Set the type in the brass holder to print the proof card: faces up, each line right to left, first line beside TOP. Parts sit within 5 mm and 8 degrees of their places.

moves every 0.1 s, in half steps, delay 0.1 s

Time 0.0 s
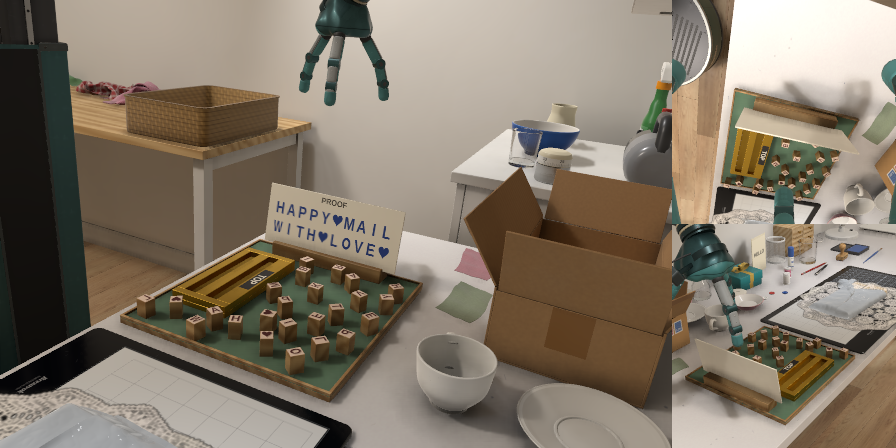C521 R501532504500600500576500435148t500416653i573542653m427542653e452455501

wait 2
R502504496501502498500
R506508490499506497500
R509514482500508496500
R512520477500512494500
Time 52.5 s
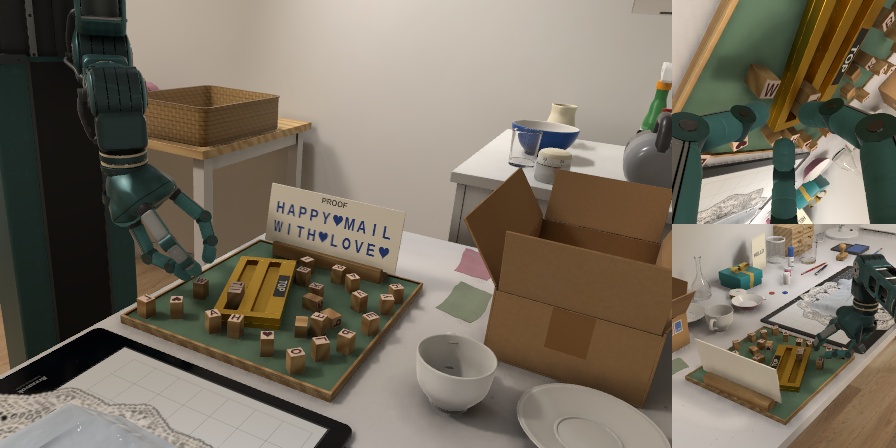C521 R455584429558580487580441489026t500478653i518511652m482511653e401526490

R502498494472428553500
R504498495479424552500
R505500498486422550500
R504500500493420549500
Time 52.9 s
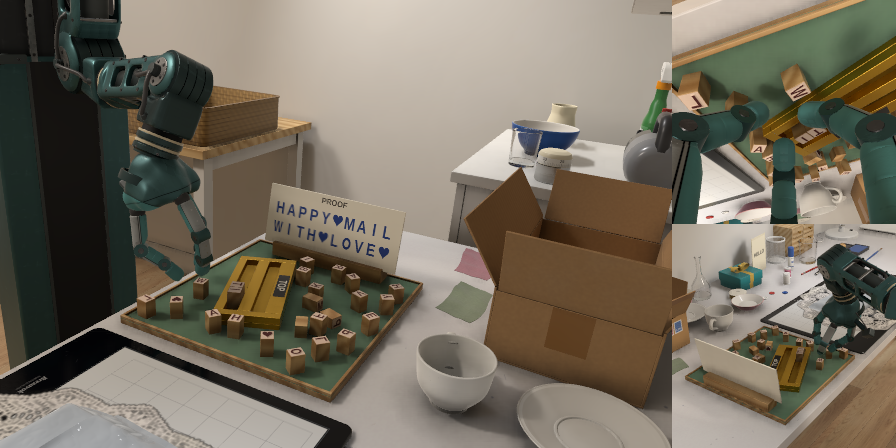C521 R455584428528596494586478546026t500478653i518511652m482511653e404527481

R504500502500418548500
R506500502505418545500
R507500503513418542500
R507500505520418541500
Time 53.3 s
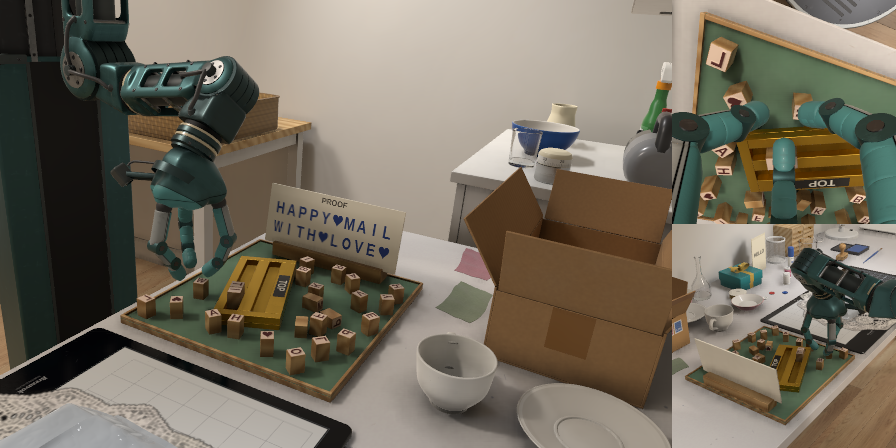C521 R455585429495600502547501588026t500478653i518511652m482511653e411528476

R508502506527418539500
R508502506532422537500
R507500505531436530500
R503500503525454523500
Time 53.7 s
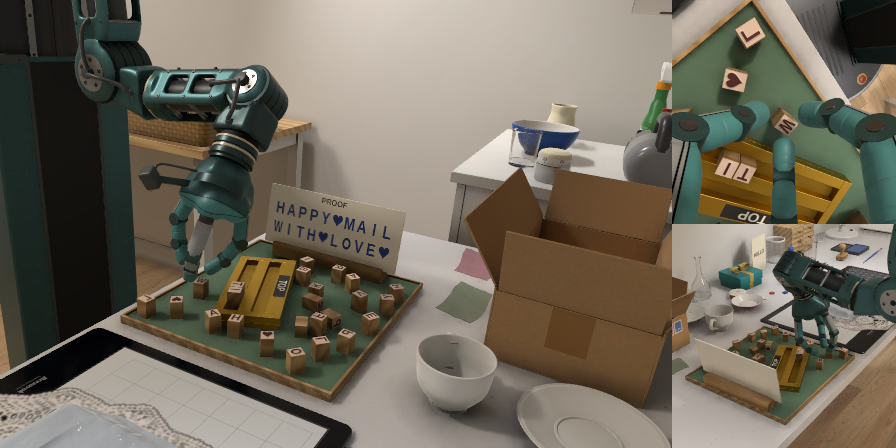C521 R456585430463592510492487599026t500478653i518511652m482511653e418527472

R502500501514474512500
hold
hold
R497510512501496498500
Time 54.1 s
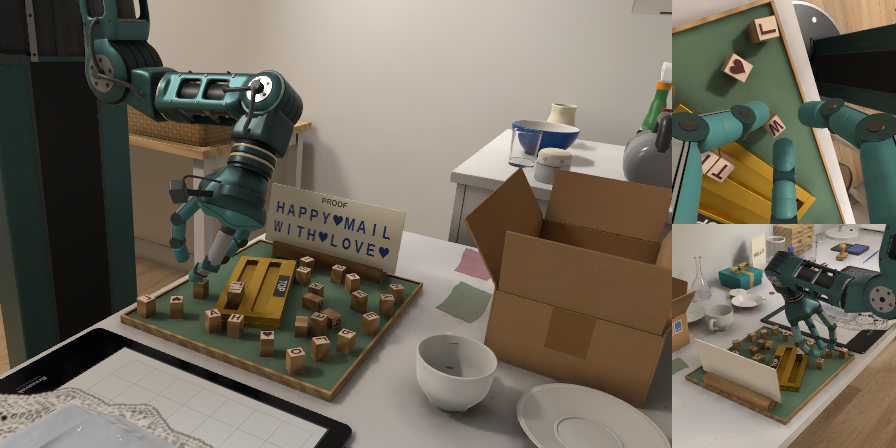C521 R456585431454588511478476595026t500478653i518511652m482511653e420527471

R497522518501492498500
R498528514500494500500
R500528506t500504500i498499500m503498500
R500518500t500506500i496498500m505497500
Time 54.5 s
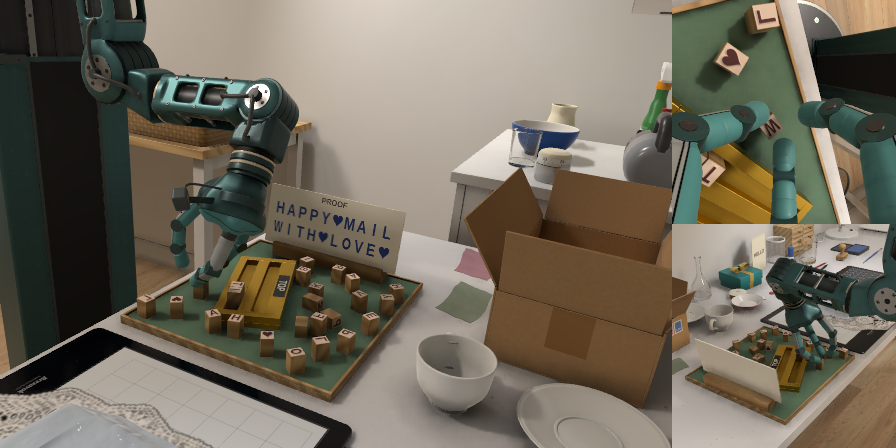C521 R456589433454588510474476594026t500478653i518511652m482511653e419527472

R501508498t500506500
R503502499t500501499i496498500m501499499
Rt500503498i498499498m505497497
R502492501t500507497i494497497m509495495
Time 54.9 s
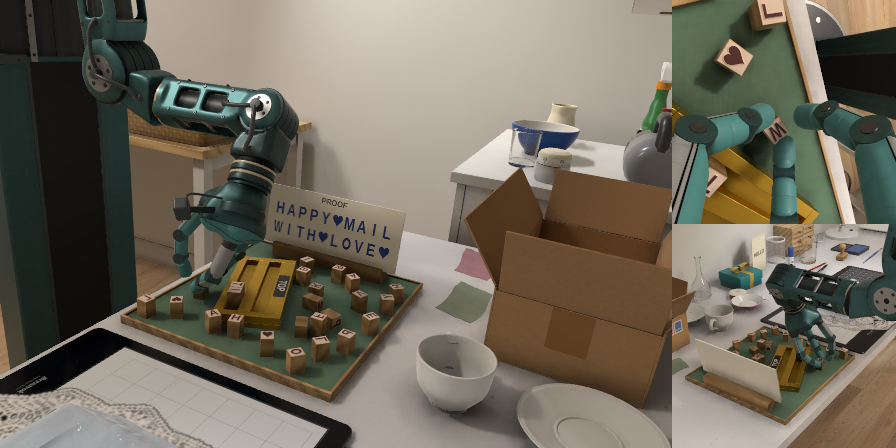C521 R456591433454588510474476594019t500482653i514508652m484509653e419527472

R501480498498502499500t500508497i494497496m510494495
R505460493497516492500
R508448486495534485500i498499499
R516460476496560479500
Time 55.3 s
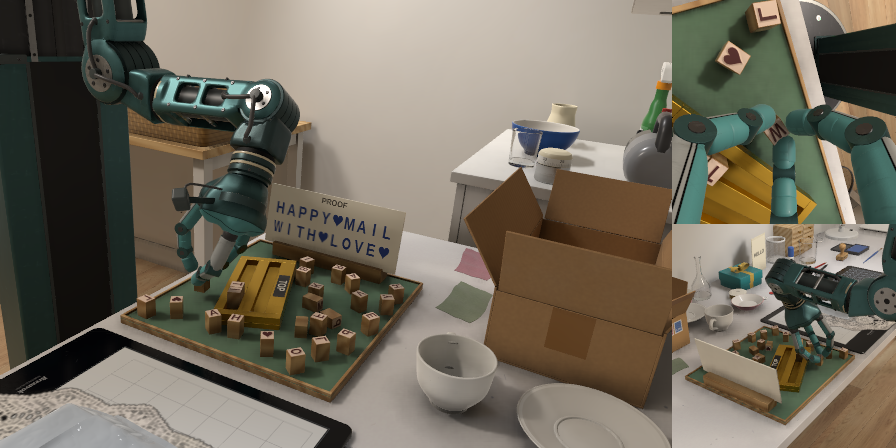C521 R457585432459590512481479596013t500483652i509505648m485509652e419527472

R521482470497582475500
R523496464504594476500
R524500462509596478500
R526500463518594482500
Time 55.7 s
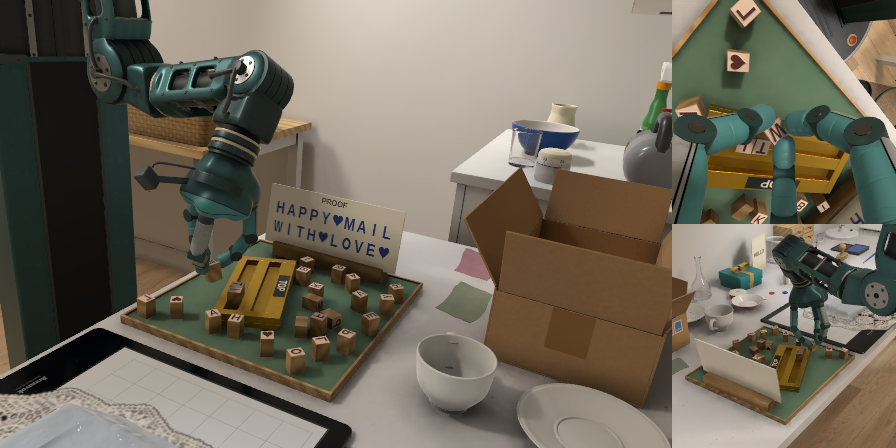C521 R463581426488595529536477590013t500483652i508505649m485509652e424526465

R524500467525590486500
R518500471525574491500
R514500477524554495500
R509500489514530497500
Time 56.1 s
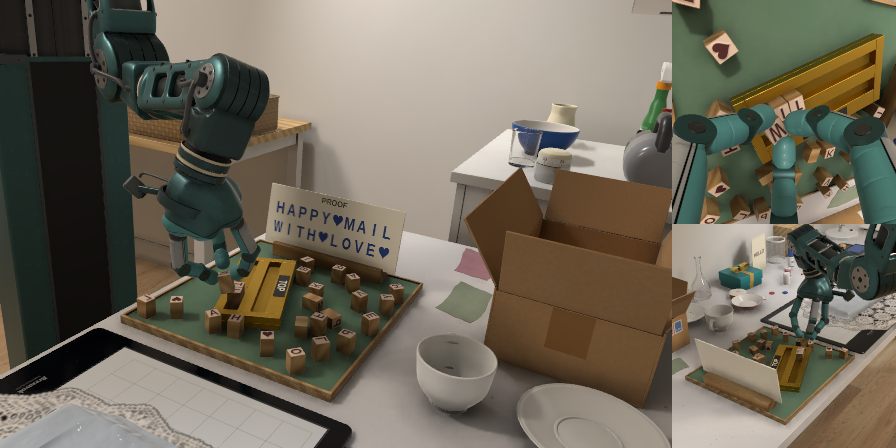C521 R468581420519588543577459549013t500483652i508505649m485509652e429523454

hold
R500500500
hold
R500502500
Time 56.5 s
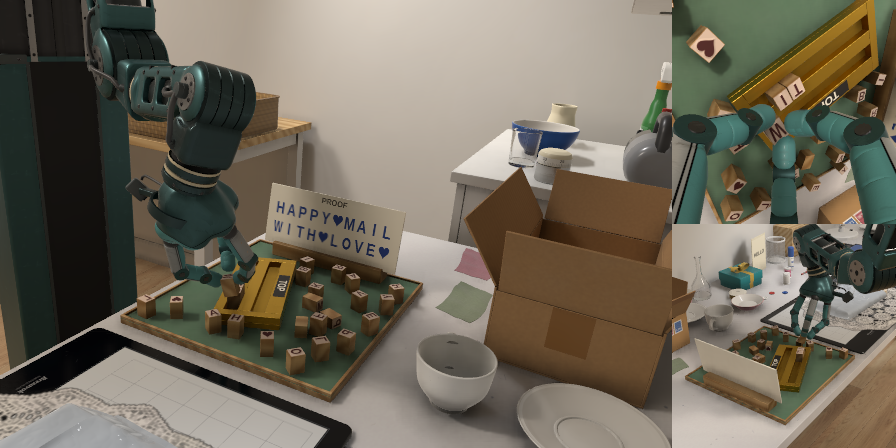C521 R469581419524586545581457541013t500483652i508505649m485509652e429523453

R500514504500498500500
R500526511500496500500
R500526511
R501520507
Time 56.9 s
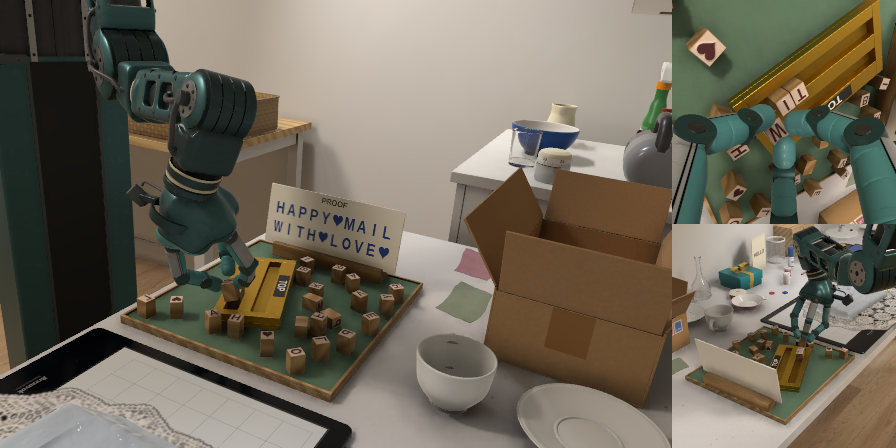C521 R469585420523586545580457542013t500483652i508505649m485509652e429523454

R498512504
R496506500
R496502500
R496502500500500504500
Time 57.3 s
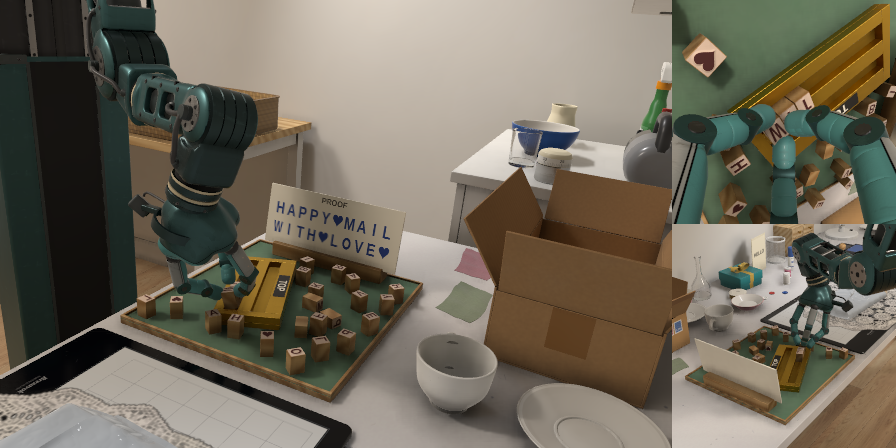C521 R468587421523586545580457542013t500483652i508505649m485509652e428523454

R504504502499500517500
R511506500500500530500
R513508499502500533500
R512510498500500526500
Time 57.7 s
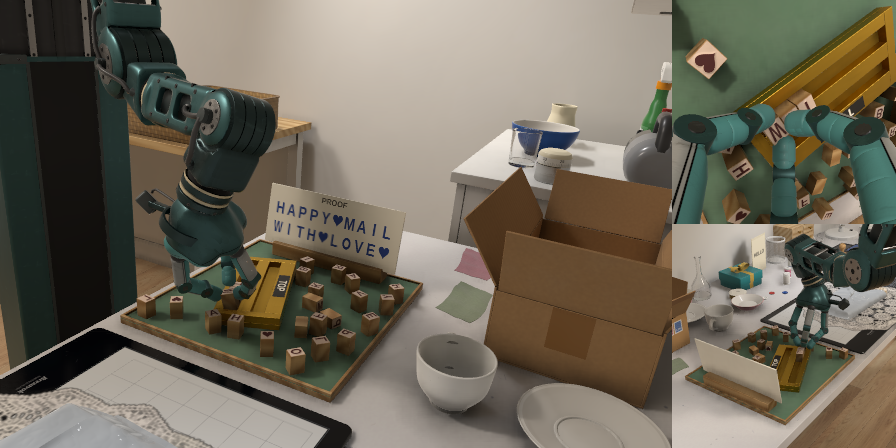C521 R469588421510589545585469542013t500483653i508505649m485509652e436520449

R505506498500500515500
hold
R500502500
hold
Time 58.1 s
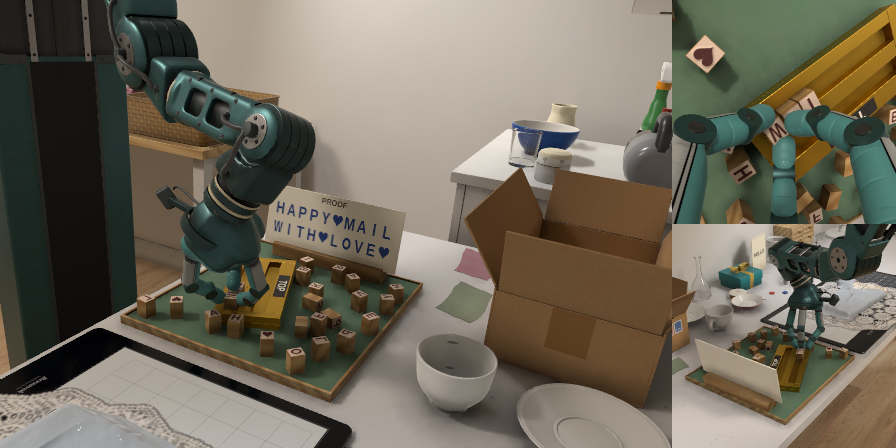C521 R470589421501589546588477542013t500483653i508505649m485509652e440518447

Rm509496496
Rt500505497m507497497
Rt500502499m502499499
R499502502500502500500t500499500m499500500
Rt500499500i501501500m499501500
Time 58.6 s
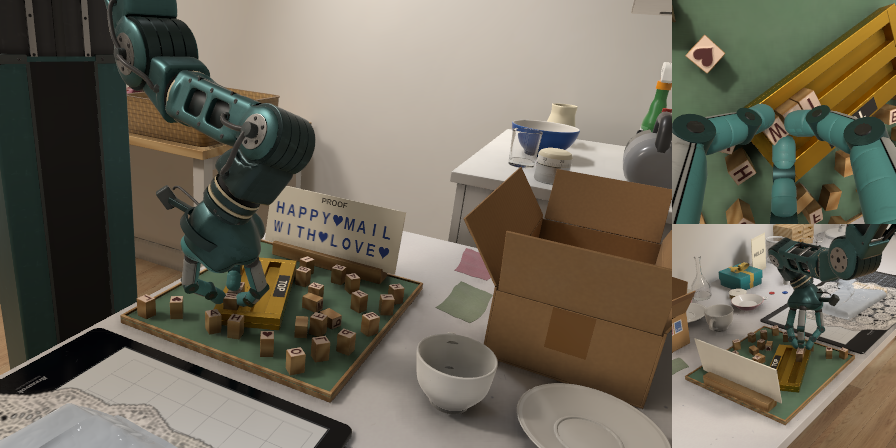C521 R470589421501589546588477542014t500483652i508505649m484509652e440518447

Rt500498500i502501500m499501500
R500500500t500497500i503502500m498501500
R500498500499502502500t500497500i504502501
R500490500
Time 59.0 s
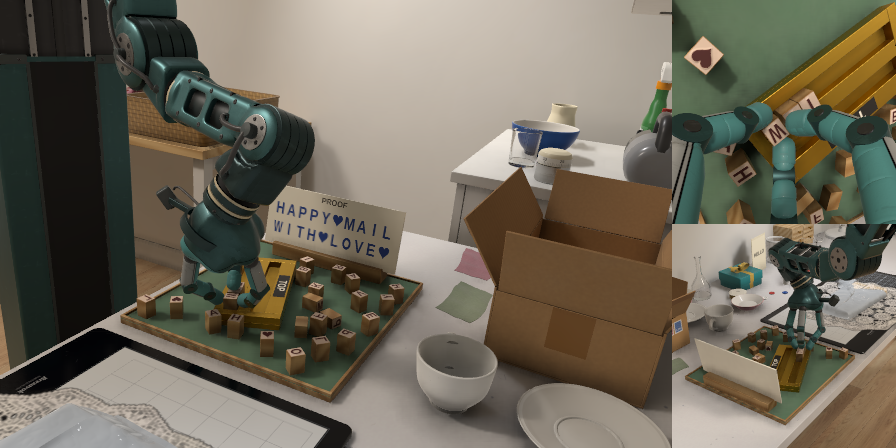C521 R470589421501589546588477541019t500480653i510506648m482510653e440518447

R502484501498500499500t500498500i505503502m498501500
R507484505493492497500t500493500i510506503m494503500
R514484508486484497500t500494500i510506503
R527490513474470496500
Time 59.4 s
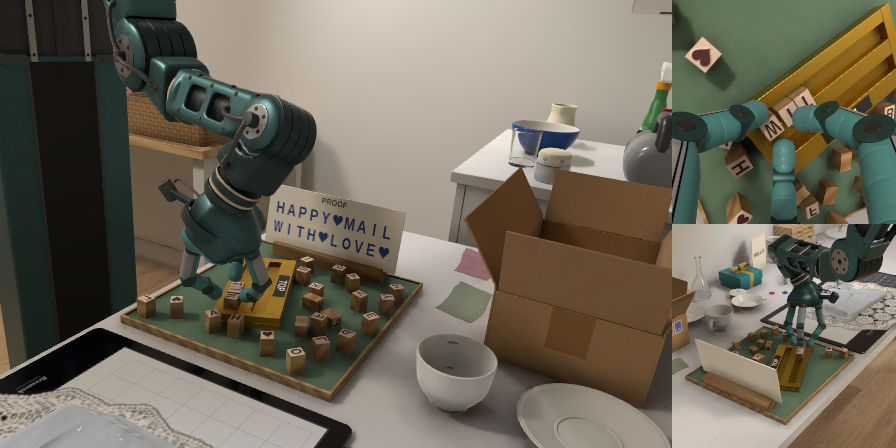C521 R471586421501591542587479545031t500474653i518510651m478512653e439519451

R539496520463456496500i504502501
R546498525458448498500
R549500522460448499500i502501500
R546506515468458500500t500509497
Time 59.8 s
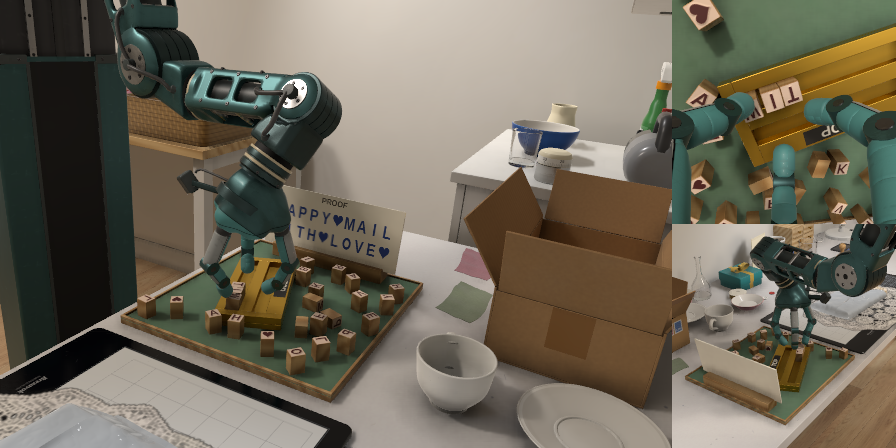C521 R478585425492599515567494574044t500464655i523513652m476514653e437523462

R530514510480472502500t500505499
R514510503490486503500t500501500
hold
Rt500499500
